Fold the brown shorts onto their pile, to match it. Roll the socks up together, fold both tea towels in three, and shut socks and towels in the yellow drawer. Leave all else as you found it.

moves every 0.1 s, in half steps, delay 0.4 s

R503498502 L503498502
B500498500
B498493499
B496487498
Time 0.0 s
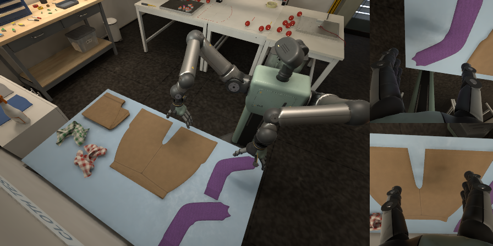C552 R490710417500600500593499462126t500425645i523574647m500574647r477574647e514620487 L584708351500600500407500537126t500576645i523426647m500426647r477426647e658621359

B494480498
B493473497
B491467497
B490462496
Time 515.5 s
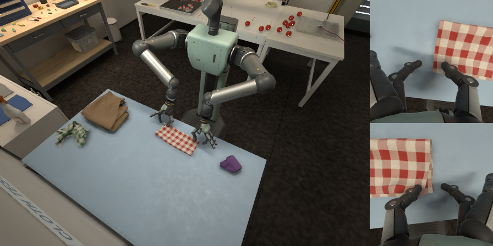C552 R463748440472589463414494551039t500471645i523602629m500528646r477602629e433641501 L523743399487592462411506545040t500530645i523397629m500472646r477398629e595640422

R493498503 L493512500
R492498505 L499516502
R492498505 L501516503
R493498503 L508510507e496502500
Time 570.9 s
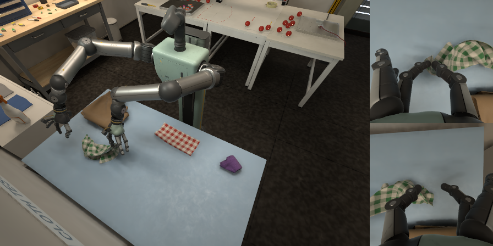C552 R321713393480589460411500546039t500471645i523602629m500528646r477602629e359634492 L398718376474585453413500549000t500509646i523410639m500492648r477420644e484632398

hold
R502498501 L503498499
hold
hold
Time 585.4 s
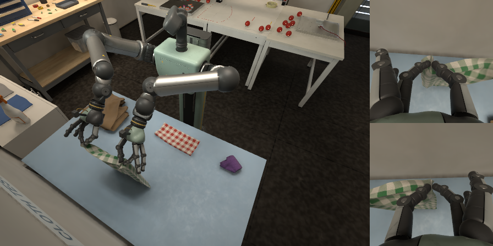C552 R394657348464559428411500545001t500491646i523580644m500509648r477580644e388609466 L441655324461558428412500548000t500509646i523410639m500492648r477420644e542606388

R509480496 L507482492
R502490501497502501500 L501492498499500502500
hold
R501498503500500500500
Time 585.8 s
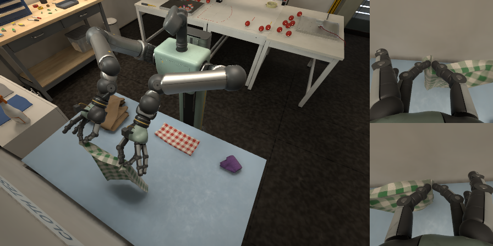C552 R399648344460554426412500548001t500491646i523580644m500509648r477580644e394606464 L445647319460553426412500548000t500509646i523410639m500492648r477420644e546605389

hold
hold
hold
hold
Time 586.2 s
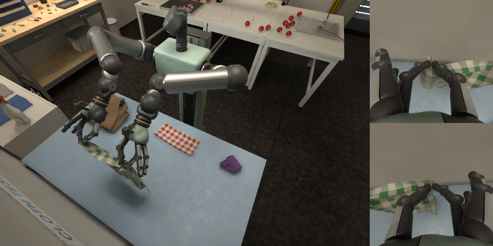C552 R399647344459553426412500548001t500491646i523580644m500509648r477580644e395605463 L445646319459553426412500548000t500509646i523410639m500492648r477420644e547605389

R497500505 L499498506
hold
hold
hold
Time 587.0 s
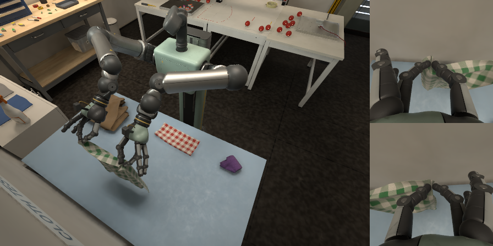C552 R399647344459553426412500548001t500491646i523580644m500509648r477580644e394605464 L445646319459553426412500548000t500509646i523410639m500492648r477420644e546605389

hold
hold
hold
hold
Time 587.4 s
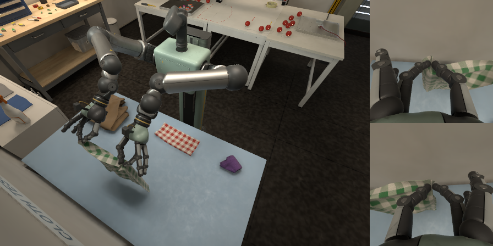C552 R399647344459553426412500548001t500491646i523580644m500509648r477580644e394605464 L445646319459553426412500548000t500509646i523410639m500492648r477420644e546605389

hold
hold
hold
hold
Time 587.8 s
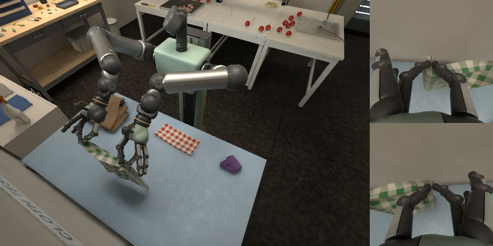C552 R399647344459553426412500548001t500491646i523580644m500509648r477580644e394605464 L445646319459553426412500548000t500509646i523410639m500492648r477420644e546605389

hold
hold
hold
R498504496 L500506493
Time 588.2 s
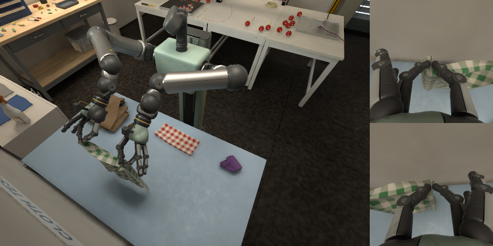C552 R399647344459553426412500548001t500491646i523580644m500509648r477580644e394605464 L445646319459553426412500548000t500509646i523410639m500492648r477420644e546605389

R494512487 L500516481
R493522484 L502526478
R496526488 L506530483
R502524504 L507526500
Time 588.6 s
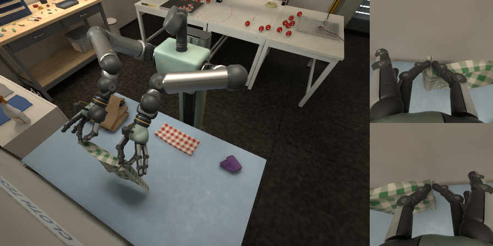C552 R398647344459553426412500548001t500491646i523580644m500509648r477580644e394606463 L445646319459553426412500548000t500509646i523410639m500492648r477420644e546605388

R508520521501500498500 L512522519501500498500
R516518535 L518518536
R521518543 L523516544501500498500
R523518544501500498500 L522520541
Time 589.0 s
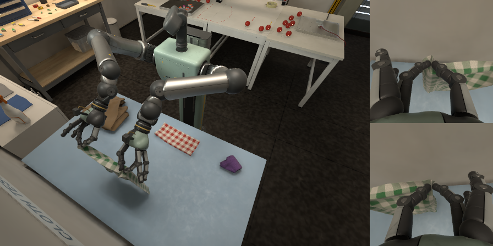C552 R397652341459553426412500548001t500491646i523580644m500509648r477580644e394608461 L446652314459553426412500548000t500509646i523410639m500492648r477420644e547608386

R521522538503500499500 L519522537503500499500
R519524535504500498500 L519524535504500498500
R517524534504500498500 L518524532504500498500
R515524533504500498500e498498503 L517524534504500498500e508498502
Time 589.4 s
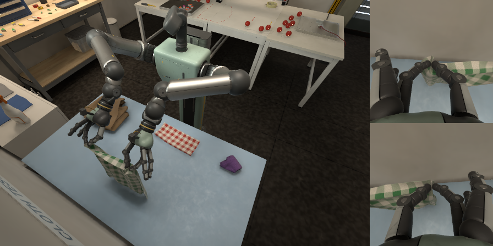C552 R402657349460554426412500548001t500491646i523580644m500509648r477580644e391608464 L450657323460554426412501548000t500509646i523410639m500492648r477420644e551609386

R515526533505500499500 L517524534504500498500
R517526534505500499500 L518526532504500498500
R518528532504500498500 L516528531505500496500
R516528531504500498500 L516530531505500496500
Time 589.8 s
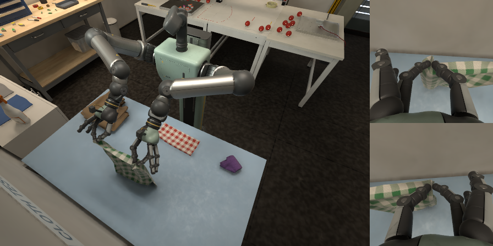C552 R405662355461556427412500548001t500491646i523580644m500509648r477580644e390608466 L453662328460556427412500548000t500509646i523410639m500492648r477420644e555609387

R515528530504500498500 L515528530504500498500
R516528531504500498500e506492501 L516528531504500498500
R516528531504500498500e514482504 L518528532505500499500
R516526531507500497500e509488501 L518526532507500497500
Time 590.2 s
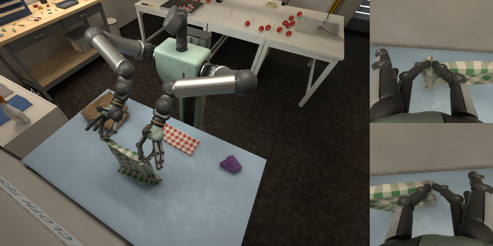C552 R409669362461559429412500548001t500491646i523580644m500509648r477580644e389608466 L457669335461559429412501548000t500509646i523410639m500492648r477420644e557609387

R516528531507500497500 L516526531507500497500
R515530530507500497500 L515528530505500496500
R515530530507500497500e507496500 L515530530505500496500
R515528530505500496500e517484503 L513528529507500497500
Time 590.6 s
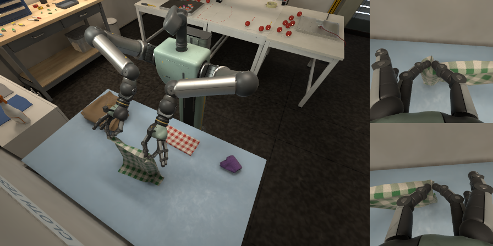C552 R412675368462562431412500548001t500491646i523580644m500509648r477580644e391606467 L461675341462562431412500548000t500509646i523410639m500492648r477420644e558610386

R516528531505500496500e512490500 L516528531507500497500
R516526531507500497500 L516528531505500496500
R515530530507500497500 L516530528505500496500
R515530530507500497500 L513532529507500497500
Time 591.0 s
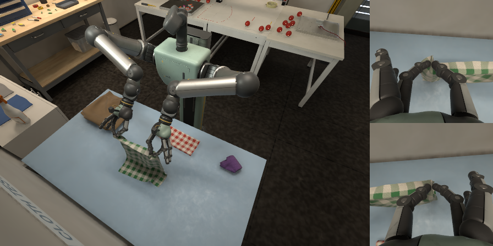C552 R415682374464566434412500548001t500491646i523580644m500509648r477580644e392604467 L464682348464566434413500549000t500509646i523410639m500492648r477420644e559612386

R515530530507500497500 L515530530507498497500
R515530530507500497500 L516530528507498497500e494500499
R515530530507500497500 L516530528507500497500
R515530530508500495500 L515528530505500496500
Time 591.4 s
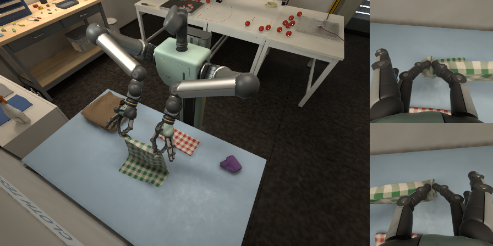C552 R419689381466569437412500548001t500491646i523580644m500509648r477580644e393604466 L468689354465569437413501549000t500509646i523410639m500492648r477420644e559613385

R516530528508500495500 L515530530506500494500
R514530527508502495500 L513530529508500495500
R515530530508500495500 L516530528509500496500
R515530530508500495500 L516530528509500496500
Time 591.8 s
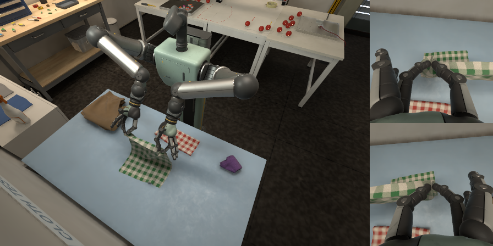C552 R422695387467573440412500548001t500491646i523580644m500509648r477580644e393606464 L471696360467573440412500548000t500509646i523410639m500492648r477420644e557613384

R516530528508500495500 L515530530509500493500
R514530527509500496500 L515530530509500493500
R513530529509500496500 L514530527509500496500
R515530530510500495500e503508490 L516530528509500496500
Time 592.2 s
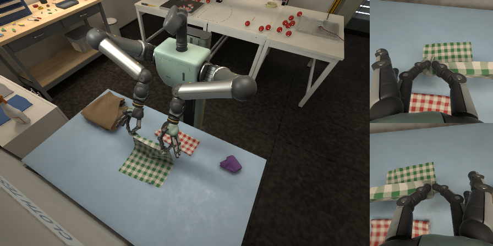C552 R426703393470578445412500548001t500491646i523580644m500509648r477580644e393608462 L474704366470578445412500548000t500509646i523410639m500492648r477420644e557615383

R516530528509500493500 L516530528508500495500
R514530527508500495500 L513530529509500493500
R514530527508500495500 L511530528509500493500
R510524522507500497500 L510522522507500497500e495506497
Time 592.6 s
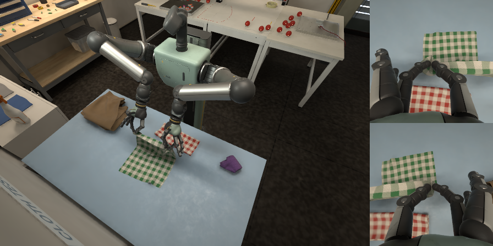C552 R429710398472582450412500548001t500491646i523580644m500509648r477580644e393611460 L477710371472582450412500548000t500509646i523410639m500492648r477420644e555617382

R507516516504500498500 L510514515505500499500e497504501
L505506508
R502500504501500498500
hold
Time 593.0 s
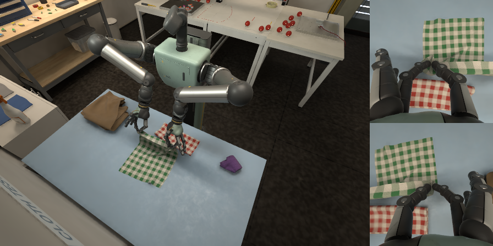C552 R432716404475586455412500548001t500491646i523580644m500509648r477580644e394613457 L480717377476586455412501548000t500509646i523410639m500492648r477420644e553619381

hold
hold
hold
R500500504503498499500 L502500508501500498500
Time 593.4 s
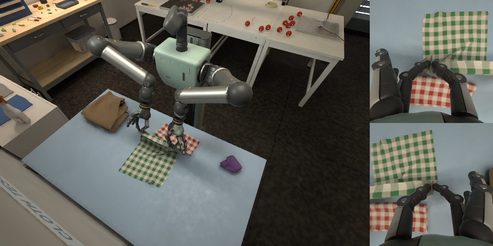C552 R432718405476587456412500548001t500491646i523580644m500509648r477580644e393614457 L481718378476587456412500548000t500509646i523410639m500492648r477420644e553619381

R499502509507498497500 L504502512505498496500
R500504512509498496500 L506504518510496495500
R500504512510496495500 L506504520513496494500
R502504513513496494500 L508504521513496494500
R502502513514496492500 L508504521513496494500
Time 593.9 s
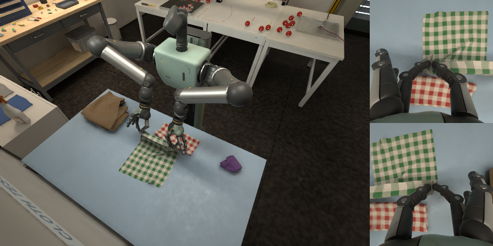C552 R432718405477588458412500547001t500491646i523580644m500509648r477580644e392614458 L481718379477587457412500548000t500509646i523410639m500492648r477420644e553619381

R503502511514494492500 L508504521513496494500
R501504510513494494500 L507504523513494494500
R503504511513496494500 L509506524513494494500
R504502512513496494500 L511506525514496492500
